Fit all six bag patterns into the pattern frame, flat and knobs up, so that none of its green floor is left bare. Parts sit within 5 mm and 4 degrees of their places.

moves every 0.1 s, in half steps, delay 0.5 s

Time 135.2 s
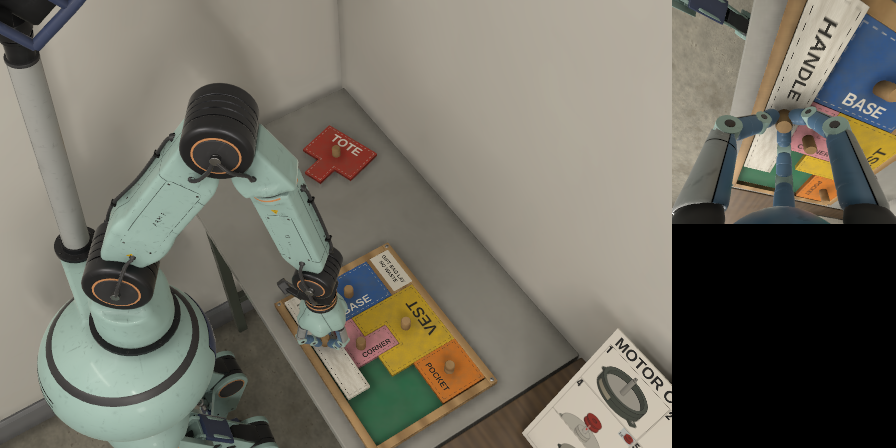C554 R483841429499600500591500541013t500485646i513508646m488507646e454697435

R501506499501500499500
R500508500
R500508500
R500508500
R499508501
R496508504
R496506504
R497506503
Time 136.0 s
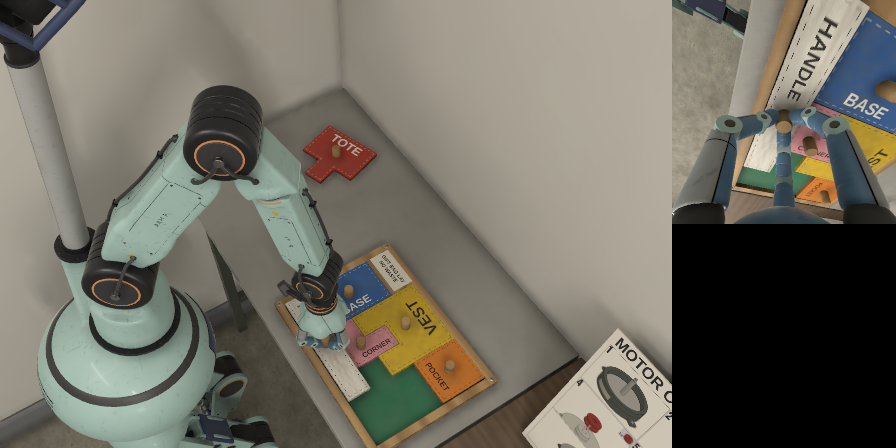C554 R483843429500600501591500541013t500485646i513508646m488507646e456699435

hold
Ri470481475
hold
hold
R499502501t500514493i483489490m517490490
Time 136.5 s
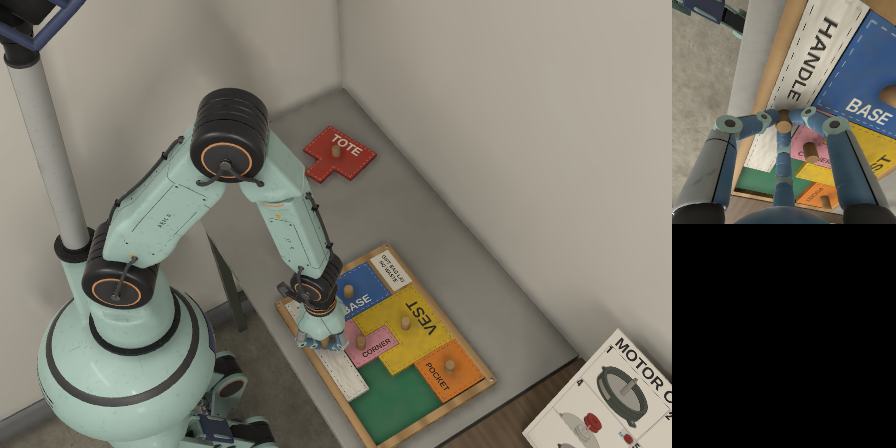C554 R483845429500600501591499541013t500485646i512508646m487507646e458700435

Rt500499500i499500500m501500500
Rt500498500i502501500m498501500
R499500501t500496500i503502500m497502500
R500488500t500490500i509505500m492505500
R500472500i509505500m491505500
R500456500i507503500m493504500
R501448504501502501500i503501500m497502500
R502462520501504501500
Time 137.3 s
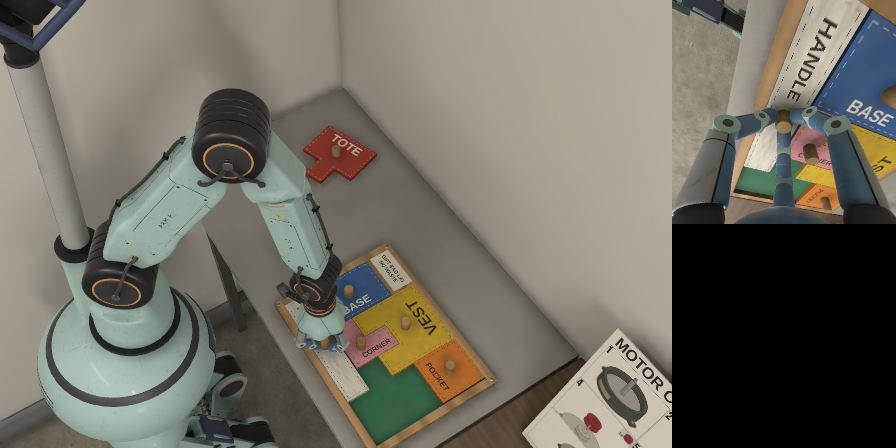C554 R483846429500600501591499541019t500482646i514509646m484509647e458700435

R502482540500508500500m501500500
R504496568500514500500
R503500596500518500500
R504500618500522500500
R505500630500524500500
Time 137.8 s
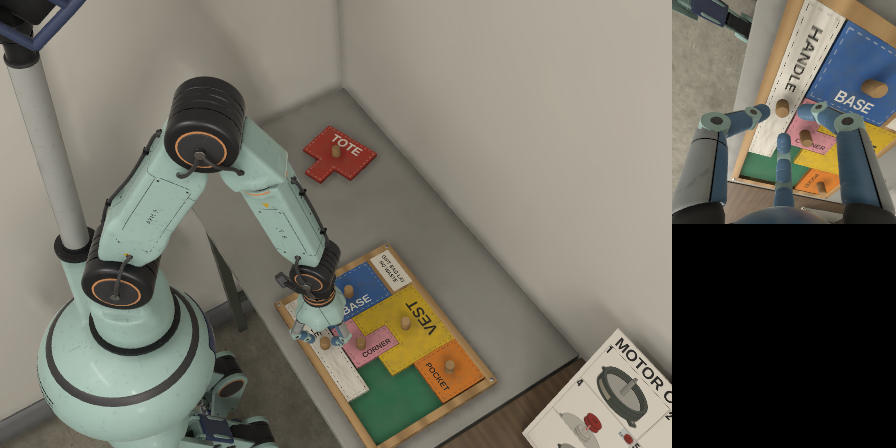C554 R483835431500600502592499540037t500473646i523513647m476514647e448693436

R505500633501524501500
R505500636503524500500
R505500636503524500500
R505500636503524500500
R503502634503524500500
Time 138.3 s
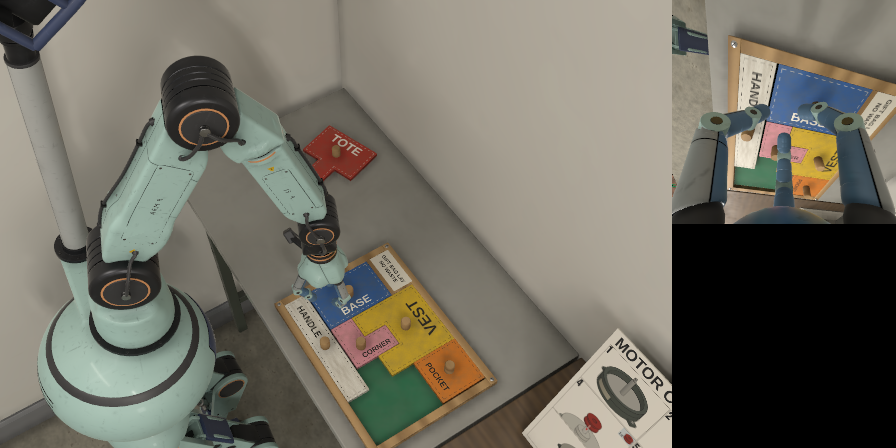C554 R484835458500600500597500523037t500473646i523513647m477513647e447694448

R505502636503524500500
R505502636501524501500
R505502636501524501500
R505502633503524500500
R505500633501524499500
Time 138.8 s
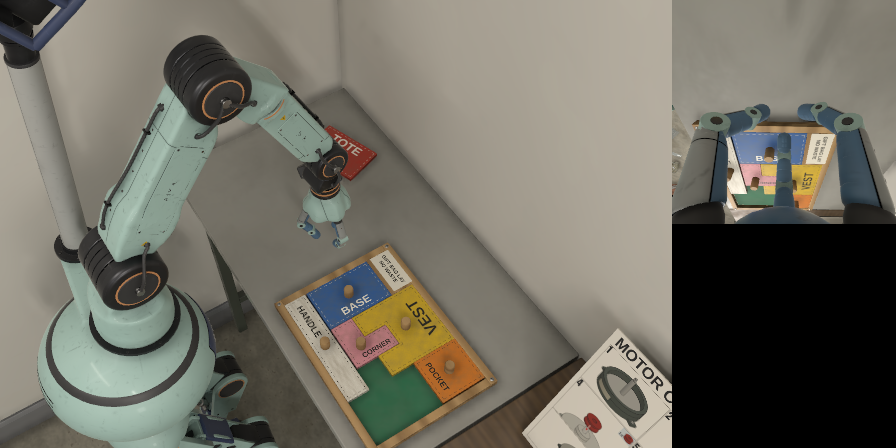C554 R486834494500600500600500500037t500473646i523513647m477513647e447700465

R505500630501524499500
R505502622503522500500
R504504601503518500500
R502508575503516500500
R502516545501510499500
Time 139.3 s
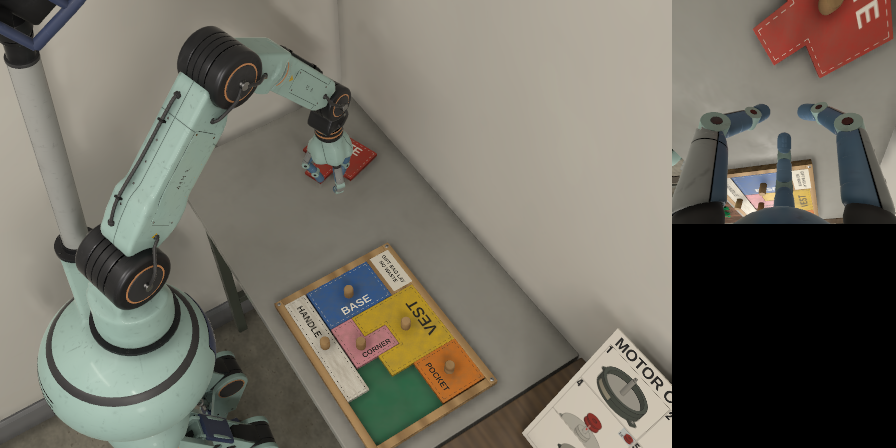C554 R487834531500600499597500477037t500473646i523513647m477513647e448712483

R501524521501504499500
R501518507
R501510501
R500504500
hold
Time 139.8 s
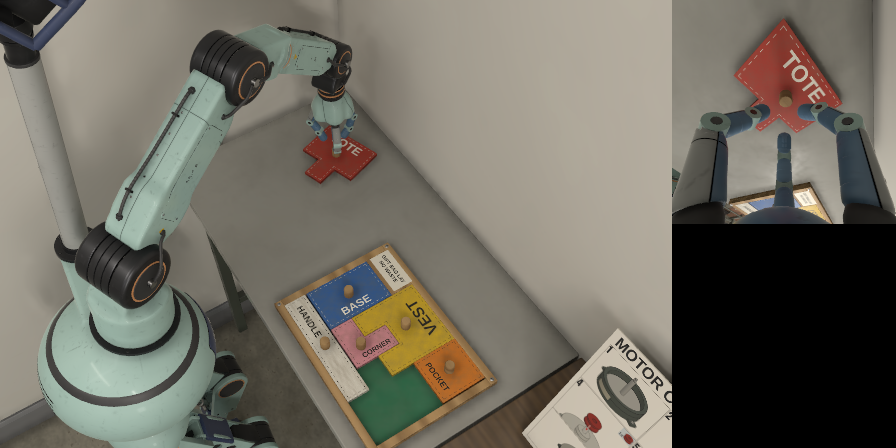C554 R488836555500600499593500462037t500473646i523513647m477513647e449725495

hold
R500510497t500504500i496498500m504497500
R502520496
R500526497t500504500i496498500m504497500
R500528497t500504500i496497500m504497500
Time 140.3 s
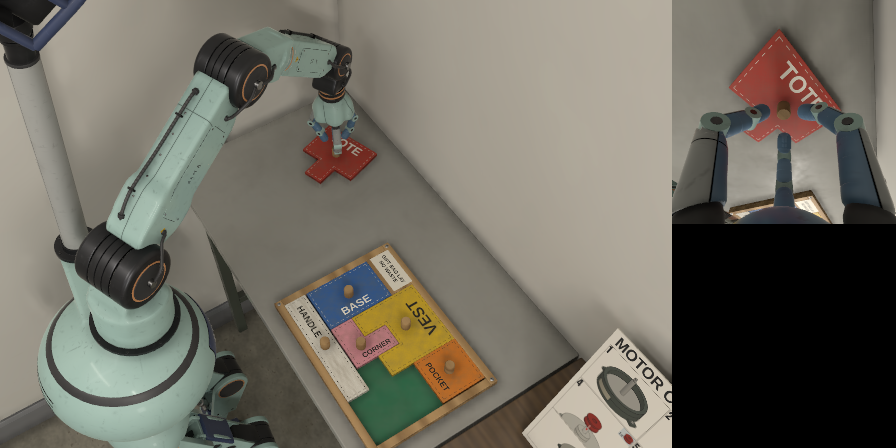C554 R488839556500600500592500462037t500473646i523513647m477513647e449727496

R499524499t500504500i496497500m504498500
R500516500t500504500i496497500m505498500
R501510501t500504500i495498500m505498500
Rt500504500i495498500m505497500
R500502500t500504501i499500500m500499500
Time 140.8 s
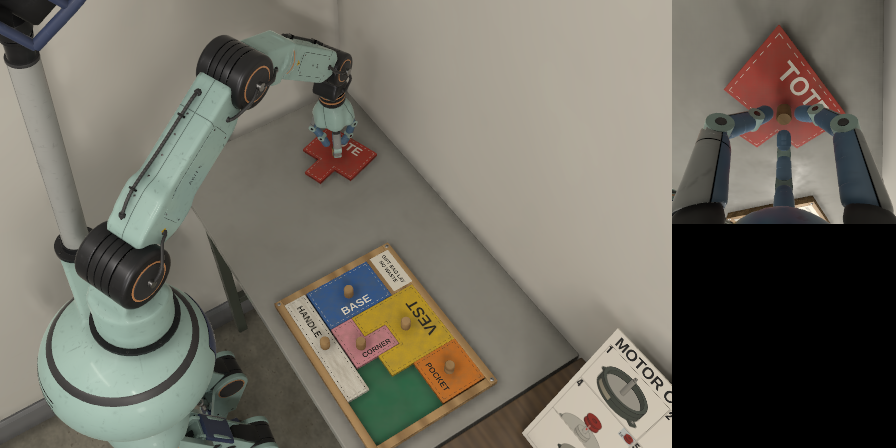C554 R488844555500600500592500462027t500478646i519511647m482510647e450729497

Rt500504498i493496496m508495496
Rt500514492i480489487m521488486
Rt500523485i470483477m531482476
Rt500525484i468482474m532482473
Ri469482475m532482474
hold
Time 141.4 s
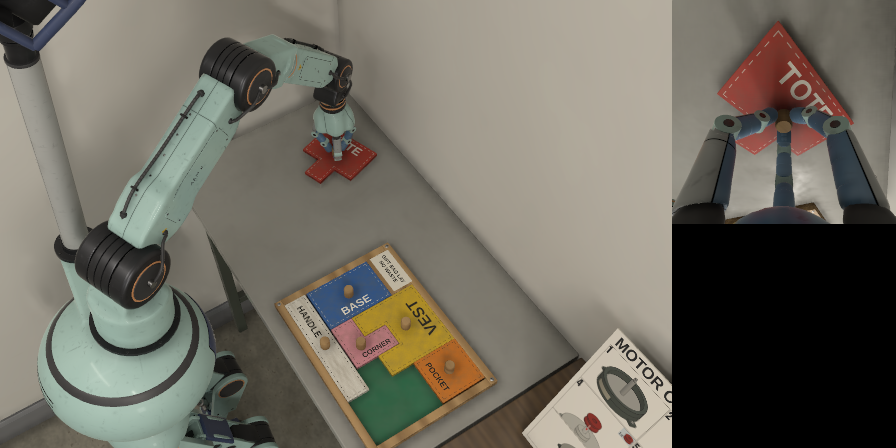C554 R489847555500600500592500462017t500484647i514508647m486508648e451731498

hold
R500484497
R500466492501504501500
R505446473501510501500
R510438452500518500500
R515452423500530500500
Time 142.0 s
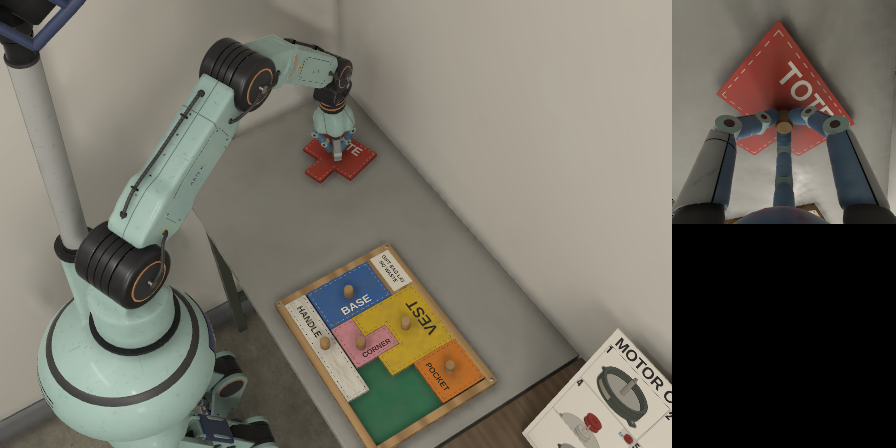C554 R489847555500600500592500462013t500485645i513507646m488507646e451731498

R519476397499538501500
R523490379499542501500
R523496373499544501500
R524498371499544501500
R525500369497546500500
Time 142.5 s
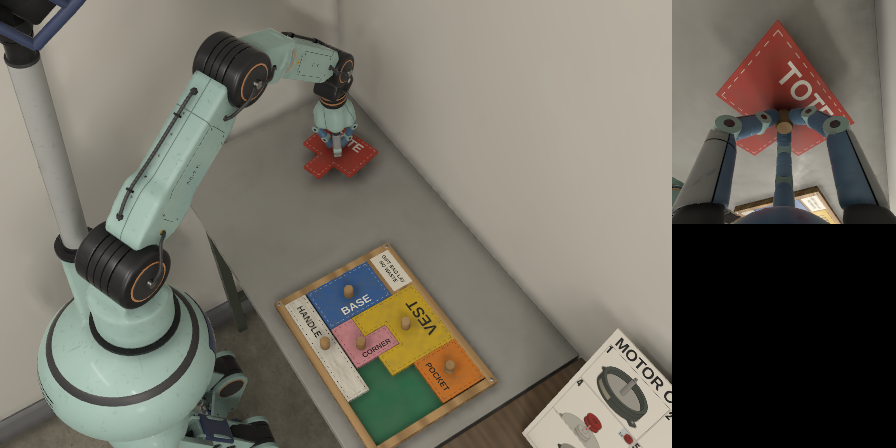C554 R490835545500600501586500449013t500485645i513507646m488507646e450719489

R525500369497546500500
R524498371499544501500
R523498373499544501500
R525500372497544500500
R525500369497544500500
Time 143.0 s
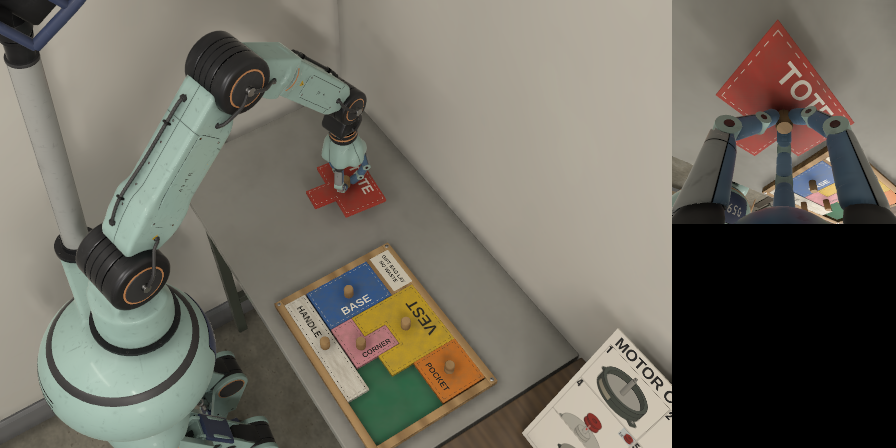C554 R496833514500600501562501421013t500485645i513507646m488507646e452707472

R525500369497544500500
R525500372497544500500
R526498371497546500500
R525498369497546500500
R525500369497544500500
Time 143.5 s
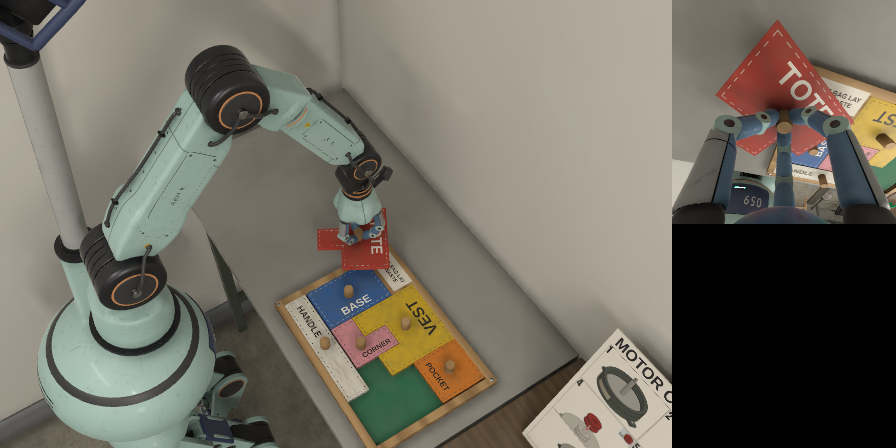C554 R502833475499600501519501402013t500485645i513507646m488507646e455701455

R525502372497544500500
R525500372499544499500
R525500375499544499500
R523500382497542500500
R521500403497536500500
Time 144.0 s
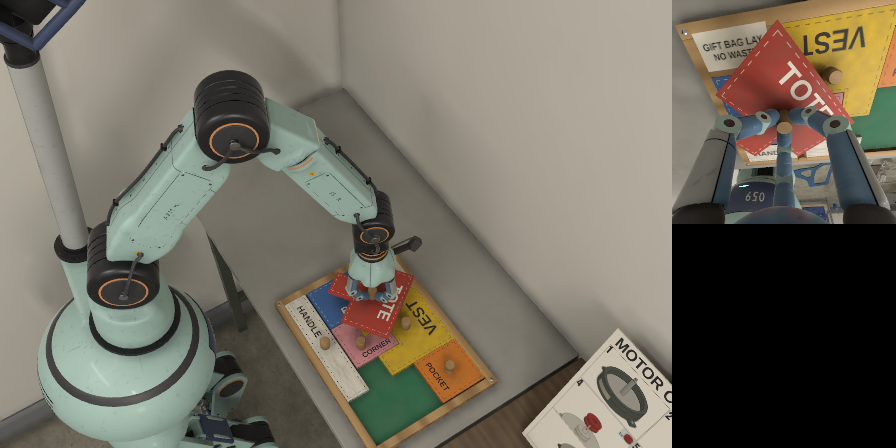C554 R508833443499600501481501402013t500485645i513507646m488507646e458700440

R516504427497528500500
R510512458497516500500
R503520480i468483475m531482474
R503528494500502500500
R501534499
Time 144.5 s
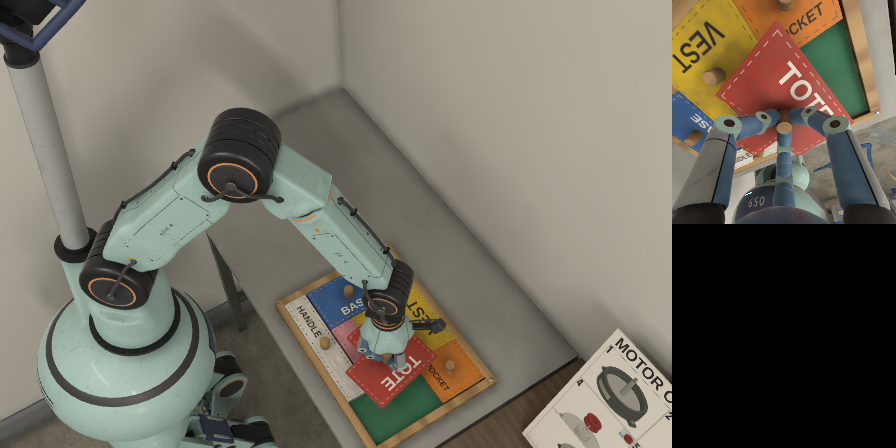C554 R514833407500600501441501420013t500485645i513507646m488507646e462704425

R500524500
R499512501
R499504501499500499500
R500502500
hold
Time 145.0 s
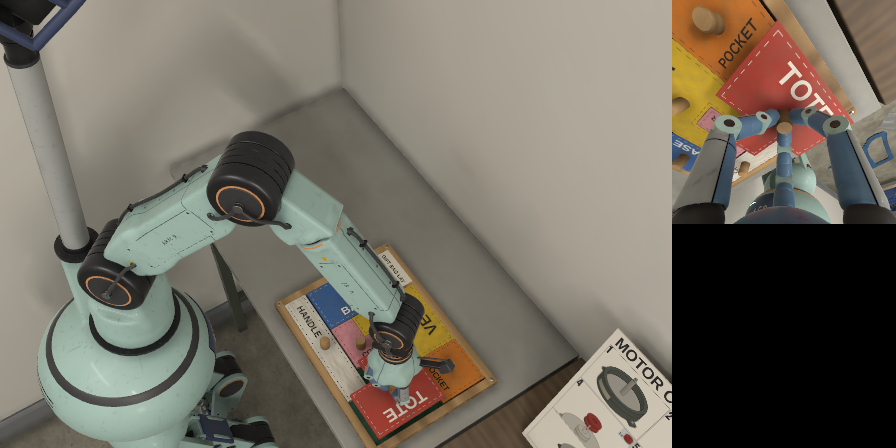C554 R515839401499600500434500425013t500486645i513507646m488507646e467708421

hold
R500500500
hold
hold
hold
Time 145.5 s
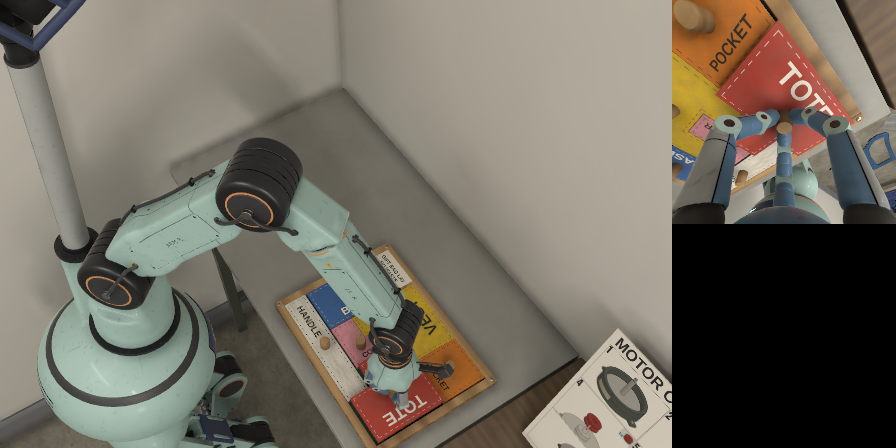C554 R515842401500600500434500425013t500486645i513507646m488507646e468709421

R497502500499500501500
R496504501497500503500
R497506500497500503500
R500508500
R500510500
R500510500m532483474
R500510500
R499510501
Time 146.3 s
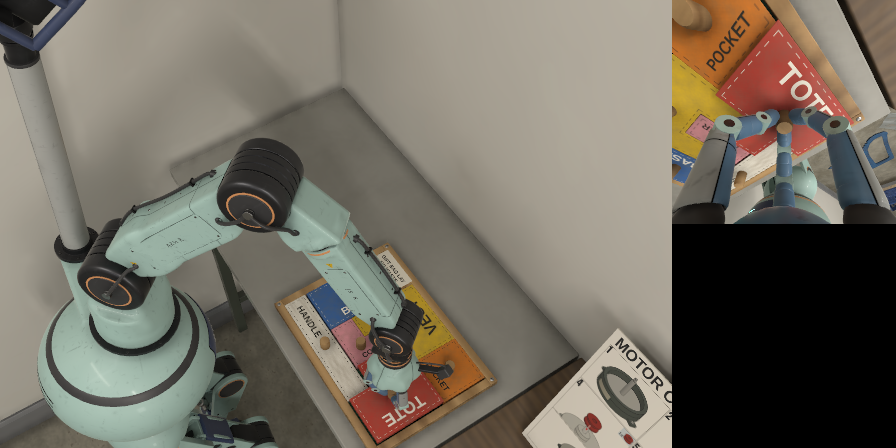C554 R515843401499600498434498425013t500486645i513507646m488507646e468710421

hold
hold
hold
R500502500t500512494i482491490m518490490
Rt500501500i499500500m501500500
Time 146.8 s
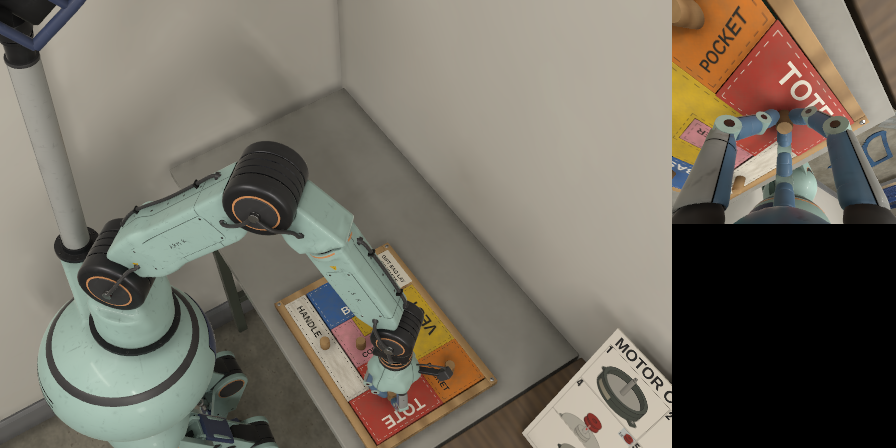C554 R515845401498600498434497425013t500486645i513507646m488508646e470712421

Rt500498500i502501500m498501500
R500500500t500496500i503502500m497502500
R499490499t500489500i509505500m490506500
R499476499t500483500i515508499m484509499
R499454499t500489501i511506500m488506500
R497436497m494503500
R488422490i501501501
R475416482
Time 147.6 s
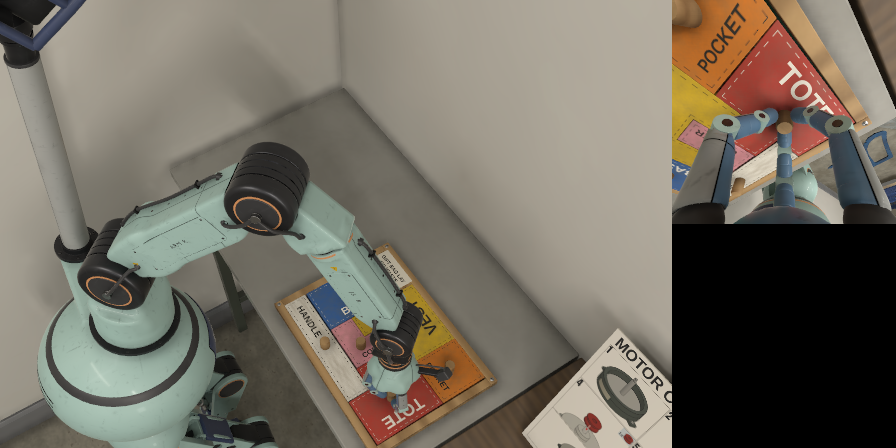C554 R515845401498600498434497425021t500482646i516509646m485510647e469711421

R461420476
R454430472
R454448472t500499500
R463464475
R474478484
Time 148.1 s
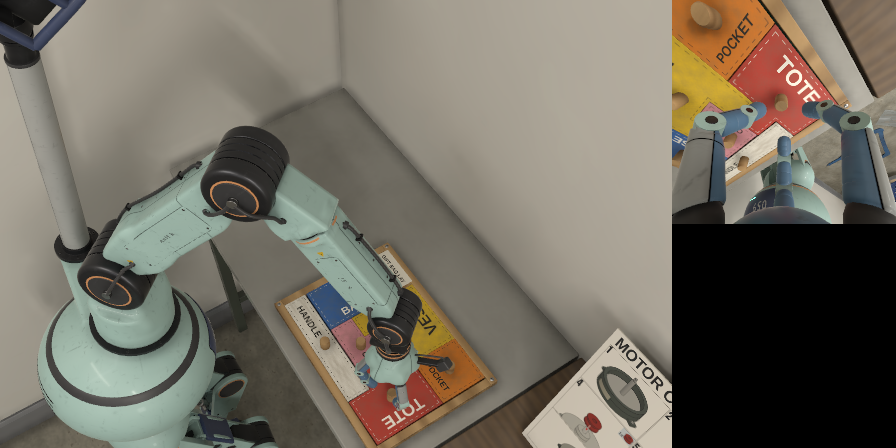C554 R512829399499600498434498425048t500469647i528516647m472516646e458700422

R485488490
R493494496
hold
hold
hold
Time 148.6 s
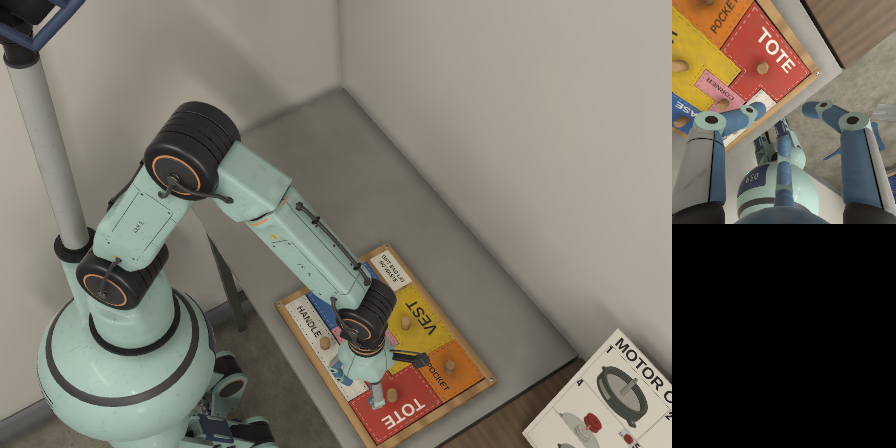C554 R501814393499600498434498425048t500468647i528516647m472516646e445692423

hold
hold
hold
hold
hold
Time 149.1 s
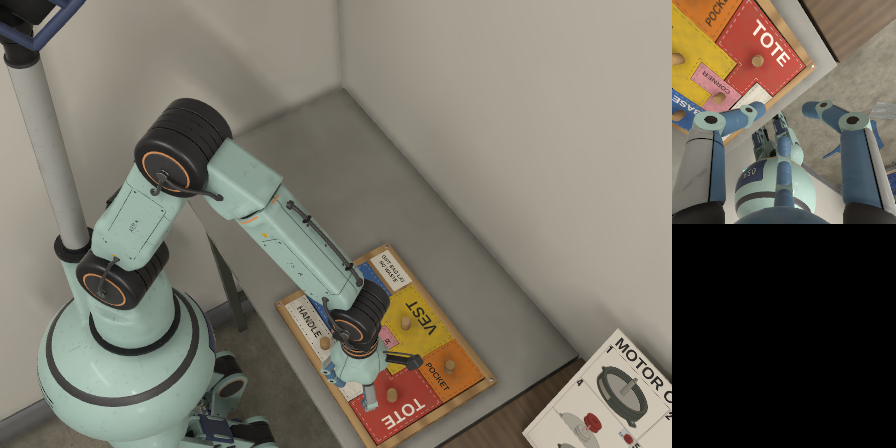C554 R500813392498600498434498425048t500468647i528516647m472516646e445692423

hold
hold
hold
hold
hold
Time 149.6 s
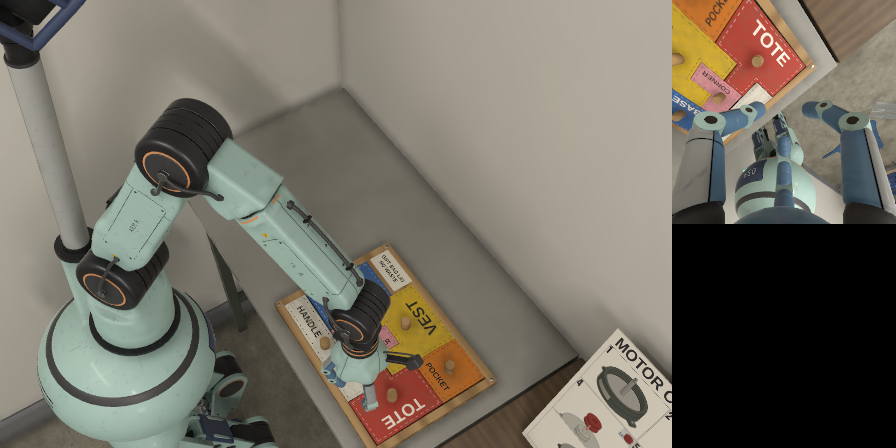C554 R500813392498600498434498425048t500468647i528516647m472516646e445692423

done
